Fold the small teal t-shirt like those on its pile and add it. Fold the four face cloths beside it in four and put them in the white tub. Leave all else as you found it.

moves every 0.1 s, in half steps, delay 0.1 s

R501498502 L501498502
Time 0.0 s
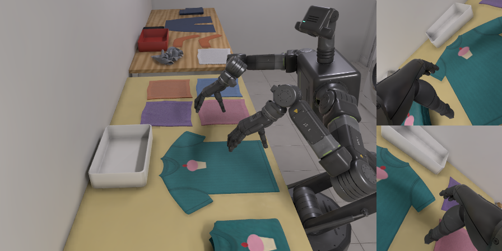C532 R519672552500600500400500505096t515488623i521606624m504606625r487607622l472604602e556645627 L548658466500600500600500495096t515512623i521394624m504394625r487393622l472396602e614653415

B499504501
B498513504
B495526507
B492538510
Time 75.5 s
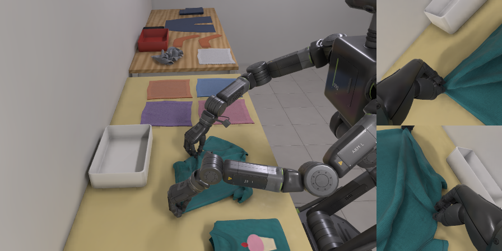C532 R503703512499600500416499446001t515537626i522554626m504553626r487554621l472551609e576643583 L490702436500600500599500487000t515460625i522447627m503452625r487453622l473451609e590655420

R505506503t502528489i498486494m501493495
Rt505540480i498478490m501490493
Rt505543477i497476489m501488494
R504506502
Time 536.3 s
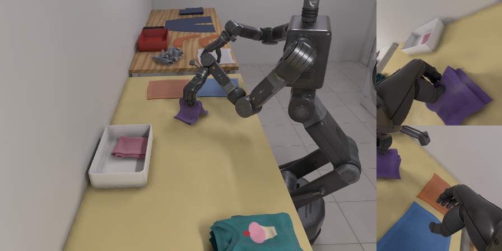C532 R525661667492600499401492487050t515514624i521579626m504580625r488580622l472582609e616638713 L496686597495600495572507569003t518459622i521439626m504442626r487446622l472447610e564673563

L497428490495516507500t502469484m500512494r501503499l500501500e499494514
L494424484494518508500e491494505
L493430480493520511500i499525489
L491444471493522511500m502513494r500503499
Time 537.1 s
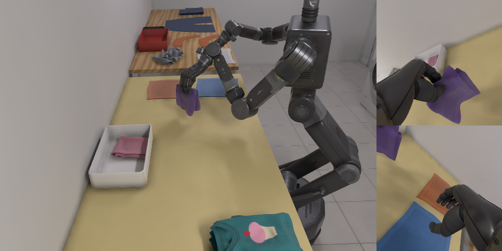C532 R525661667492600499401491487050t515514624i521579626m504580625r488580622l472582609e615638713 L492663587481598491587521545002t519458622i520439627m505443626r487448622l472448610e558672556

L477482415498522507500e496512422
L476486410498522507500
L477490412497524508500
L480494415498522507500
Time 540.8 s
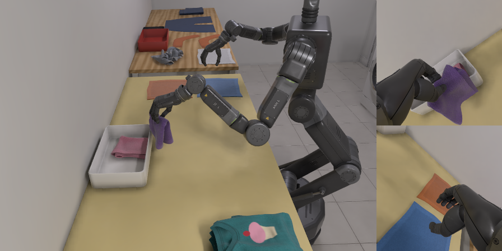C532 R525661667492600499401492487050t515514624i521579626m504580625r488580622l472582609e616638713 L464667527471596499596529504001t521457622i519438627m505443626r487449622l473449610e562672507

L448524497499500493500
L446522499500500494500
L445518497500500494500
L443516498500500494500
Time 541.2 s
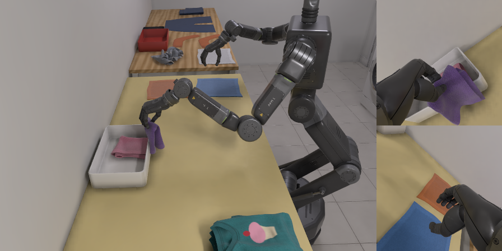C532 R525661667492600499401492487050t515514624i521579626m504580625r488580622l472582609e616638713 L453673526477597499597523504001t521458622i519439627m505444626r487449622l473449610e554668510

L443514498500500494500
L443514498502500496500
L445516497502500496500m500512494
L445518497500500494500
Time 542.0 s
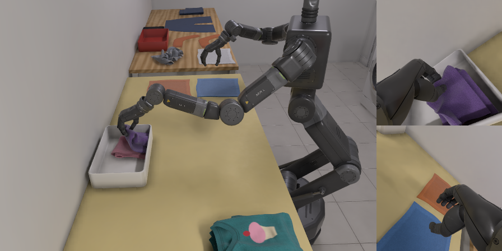C532 R525661667492600499401492487050t515514624i521579626m504580625r488580622l472582609e616638713 L430681525485599500599515504001t521458623i519439627m504444626r487450622l473449610e537654518

L472530498r500502500l500501500
L482528500
L489520499500498500500m501512495
L494510500
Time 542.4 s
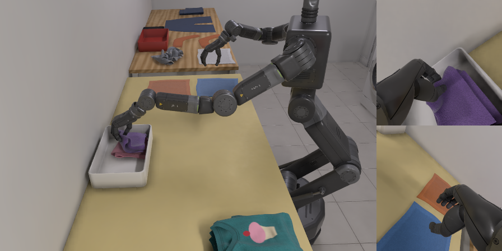C532 R525661667492600499401492487050t515514624i521579626m504580625r488580622l472582609e616638713 L423688525488599500599512504001t520458623i518440627m504444626r487450622l473449610e532646522

L500502500500500500500m501512494r501501499
Lt500468482m501512494
hold
L502498499
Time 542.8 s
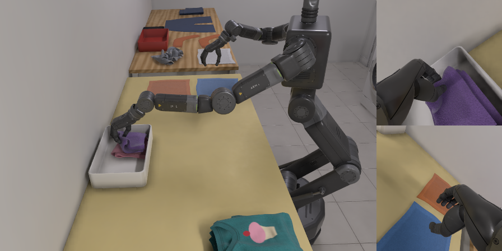C532 R525661667492600499401492487050t515514624i521579626m504580625r488580622l472582609e616638713 L423689525488599499599512504001t520459623i518440627m503445626r488451622l473450610e531645523

hold
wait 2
Lt499472485i502523490m502509495r500499500l499498500
Lt497489495i502510496m501499498r499492500l498492501
Lt495511500i502494498m501488499r499479501l498482501
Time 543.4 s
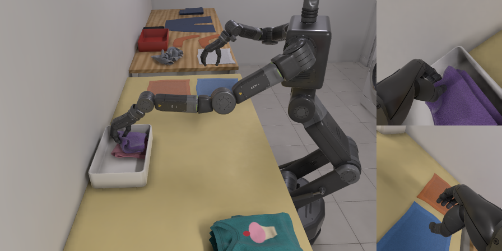C532 R525661667492600499401492487050t515514624i521579626m504580625r488580622l472582609e616638713 L422690525488599499599512504001t522459623i522440627m504445626r487449622l472449610e531645523

Lt492519502i498489499m500488499r501485500l500481500
Lt492521501i499489498m500486499r501491499l501488499
Lt496515501i500491500m500492500r501494499l501494499
Lt499505500i500498500m500496500l501496499
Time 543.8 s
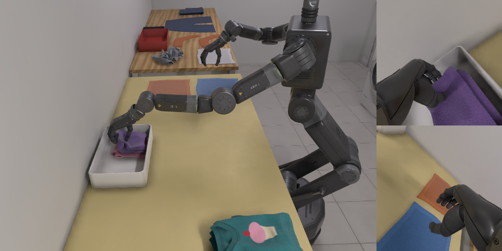C532 R525661667492600499401492487050t515514624i521579626m504580625r488580622l472582609e616638713 L422690525488599499599512504032t515477624i521429625m504430625r488433622l472430610e531645523

Lt500499500
Lm500501500
Lt501498500l500499500
hold
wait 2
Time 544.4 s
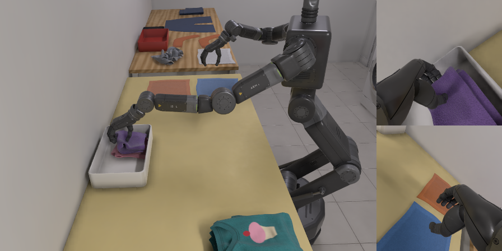C532 R525661667492600499401492487050t515514624i521579626m504580625r488580622l472582609e616638713 L422690525488599499599512504034t515478624i521428625m504429625r488428622l472426609e531645523

hold
L503496500
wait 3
L494482500501498504500t500506500i500494500m500494500r500494500l500494500
L489464499499498508500t500508500i500492500m500492500r500492500l500492500
L494438500499500511500
L508424501498502510500
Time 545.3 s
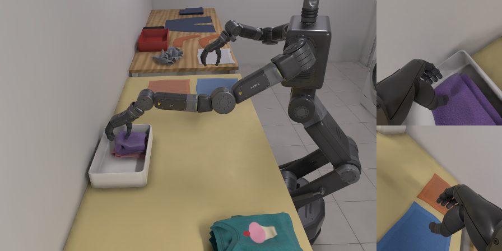C532 R525661667492600499401492487050t515514624i521579626m504580625r488580622l472582609e616638713 L421685525484599499599516505045t515483624i521423625m504423625r488422622l472420609e530645523

L529416507500502506500
L547416512500504503500
L561428519500506503500
L569444522498506501500
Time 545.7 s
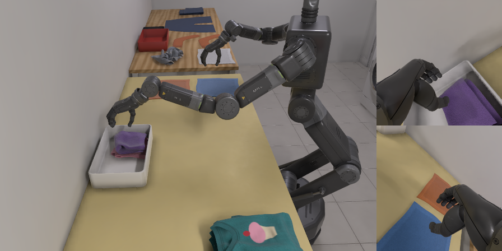C532 R525661667492600499401492487050t515514624i521579626m504580625r488580622l472582609e616638713 L427669526480598499598520503050t515485624i521421625m504421625r488421622l472418609e534649520

L574460529499506498500
L577468534500506497500
L579474540499508496500
L583478545499508496500
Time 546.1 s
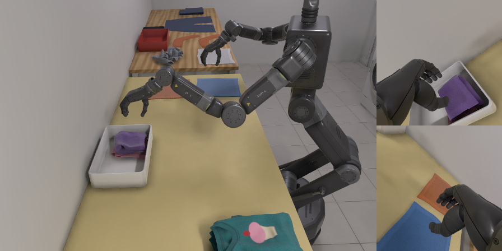C532 R525661667492600499401492487050t515514624i521579626m504580625r488580622l472582609e616638713 L441661532480598499598520499050t515485624i521421625m504421625r488421622l472418609e540657516

L584482549499508496500
L587486552499506496500
L585488551499506496500
L584492552499508496500
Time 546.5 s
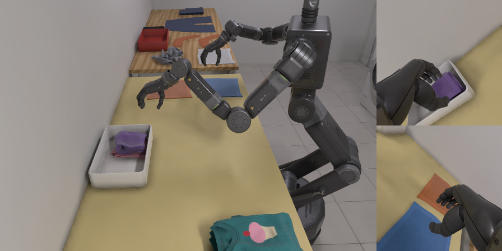C532 R525661667492600499401492487050t515514624i521579626m504580625r488580622l472582609e616638713 L458658542481598499598519494050t515485624i521421625m504421625r488421622l472418609e546663516

L581496552500508494500
L580500550500506494500
L580500550502506496500
L578502552502506496500
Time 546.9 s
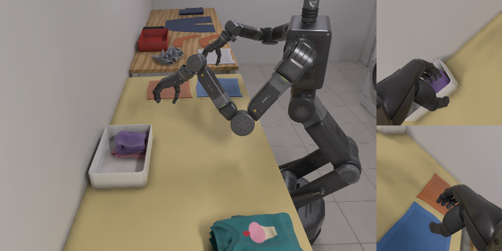C532 R525661667492600499401492487050t515514624i521579626m504580625r488580622l472582609e616638713 L474657552484599499598516489050t515485624i521421625m504421625r488421622l472418609e550668518

L577502553502506493500
L577504553502506493500
L574506553500506494500
L574508553502506496500
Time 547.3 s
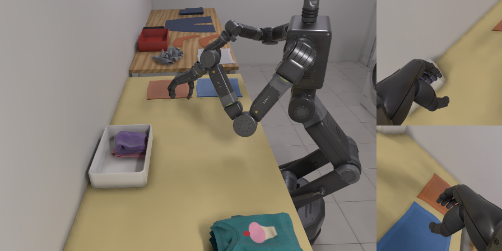C532 R525661667492600499401492487050t515514624i521579626m504580625r488580622l472582609e616638713 L487658562486599501598514486050t515485624i521421625m504421625r488421622l472418609e555672522

L568508549502506496500
L560510543502506496500
L546508535
L533506527500504497500
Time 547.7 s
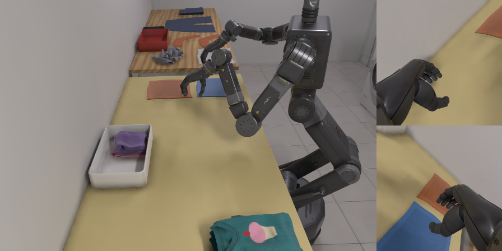C532 R525661667492600499401491487050t515514624i521579626m504580625r488580622l472582609e616638713 L502660573489599502598511482050t515485624i521421625m504421625r488421622l472418609e559676527

L519504513
L508502503
hold
hold
hold
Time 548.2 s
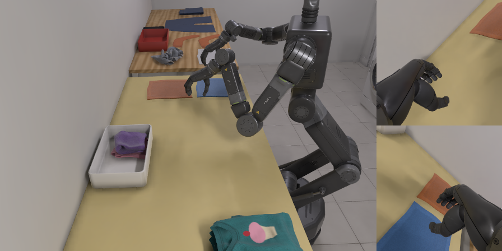C532 R525661667492600499401491487050t515514624i521579626m504580625r488580622l472582609e616638713 L505661576490599502598510481050t515485624i521421625m504421625r488421622l472418609e560677529

hold
L499498498
hold
hold
L500500497
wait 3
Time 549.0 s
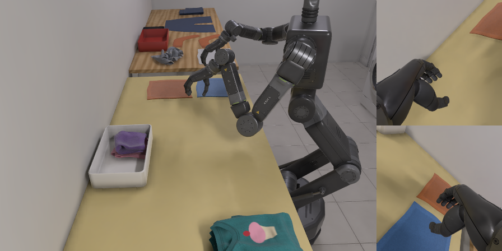C532 R525661667492600499401491487050t515514624i521579626m504580625r488580622l472582609e616638713 L505661576490599502598510481050t515485624i521421625m504421625r488421622l472418609e560677529

B501493500
B503482500
B504469500
L502496511 B506458500
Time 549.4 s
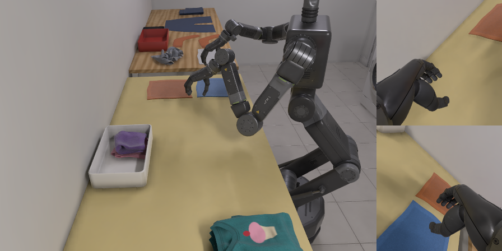C532 R526661668492600499401492487050t515514624i521579626m504580625r488580622l472582609e616638716 L505662577490599503598510481050t515485624i521421625m504421625r488421622l472418609e561677532

B507450499
B508445499
B508442499
B508443500
